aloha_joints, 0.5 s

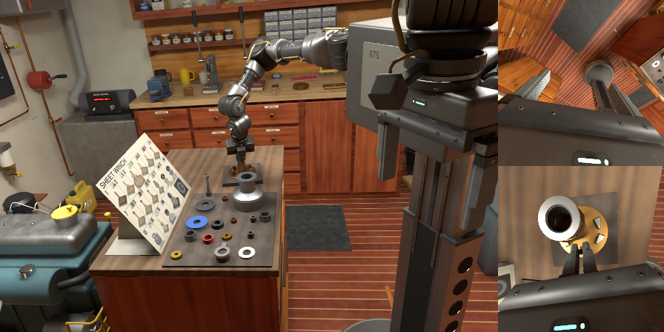R joints 74 77 -117 97 -61 -27 35, 304 -650 89, -9 -37 -93, -97 24 0, 9. L joints -23 143 28 100 -73 45 131, 466 428 543, 0 0 -100, 0 -100 0, 110. Torso joints 934. Base. Camera 772 694 771, -31 -84 -44, -92 39 -9
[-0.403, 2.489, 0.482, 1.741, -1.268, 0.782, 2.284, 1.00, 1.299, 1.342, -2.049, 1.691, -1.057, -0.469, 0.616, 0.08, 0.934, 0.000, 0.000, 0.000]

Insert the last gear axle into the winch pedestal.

[-0.403, 2.489, 0.482, 1.741, -1.268, 0.782, 2.284, 1.00, 1.285, 1.332, -2.051, 1.675, -1.040, -0.466, 0.609, 0.00, 0.934, 0.000, 0.000, 0.000]
